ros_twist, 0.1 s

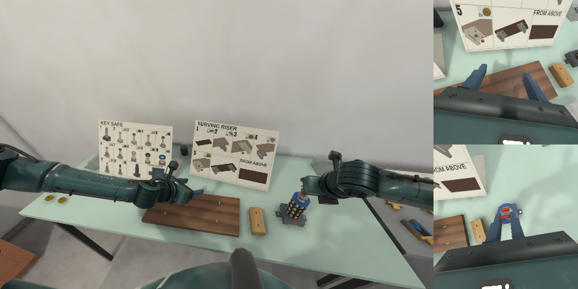R 454 -253 979, 47 -2 -88, 0 -100 2, 19. L 460 163 915, 67 -37 -64, -48 -88 1, 78. Base. Camera 114 13 1404, 79 12 -60, 15 -99 0

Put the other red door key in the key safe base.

right_twist: {linear: {x: 0.002, y: 0.001, z: -0.006}, angular: {x: 0.00, y: 0.00, z: 0.00}}
right_gripper: {position: 0.000}
left_twist: {linear: {x: 0.000, y: 0.000, z: 0.000}, angular: {x: 0.00, y: 0.00, z: 0.00}}
left_gripper: {position: 0.078}
cmd_vel: {linear: {x: 0.000, y: 0.000}, angular: {z: 0.00}}
